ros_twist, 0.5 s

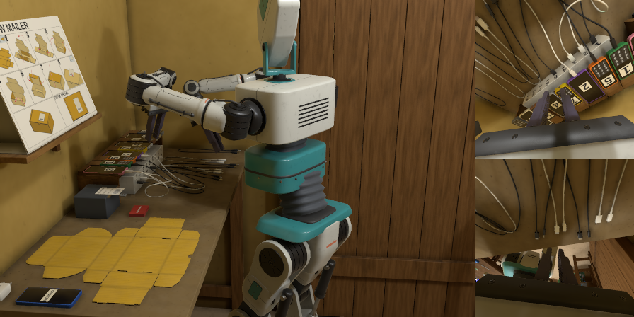R 419 -73 105, -47 -9 -88, 19 -98 0, 17. L 597 113 165, 39 0 -92, 0 100 0, 28. Base. Camera -966 1359 703, 64 -71 -31, -75 -66 -2

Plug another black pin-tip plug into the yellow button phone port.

right_twist: {linear: {x: -0.028, y: 0.073, z: -0.056}, angular: {x: 0.00, y: 0.01, z: 0.00}}
right_gripper: {position: 0.017}
left_twist: {linear: {x: 0.002, y: 0.085, z: 0.035}, angular: {x: 0.00, y: 0.00, z: 0.00}}
left_gripper: {position: 0.028}
cmd_vel: {linear: {x: 0.000, y: 0.000}, angular: {z: 0.000}}
